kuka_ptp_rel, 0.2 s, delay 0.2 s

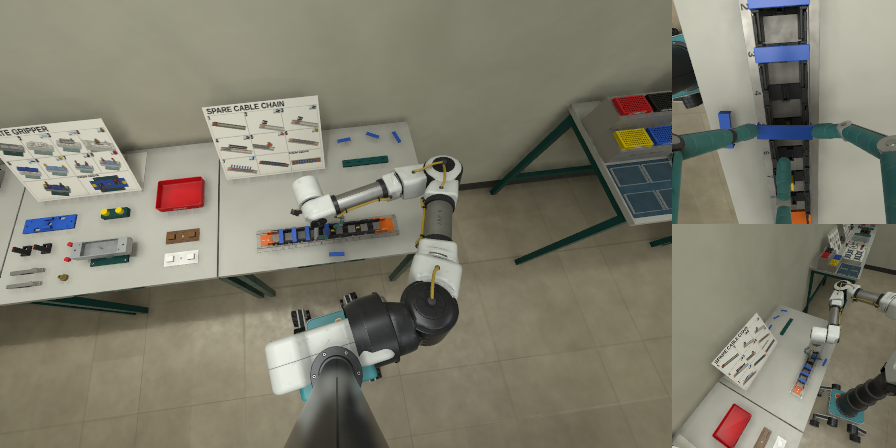R joints 75 37 -95 129 75 -98 137, 403 -110 77, -5 -20 -98, 73 -68 10, 48, tips 0 -37 199, 32 20 200, -14 8 195. Torso joints 446. Base. Camera 34 -23 1095, 34 -10 -93, -28 -96 0

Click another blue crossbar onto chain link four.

PTP_REL {A1 -0.17, A2 -0.11, A3 -0.07, A4 -0.21, A5 -0.19, A6 0.08, A7 -0.07}
GRIP(32.3)
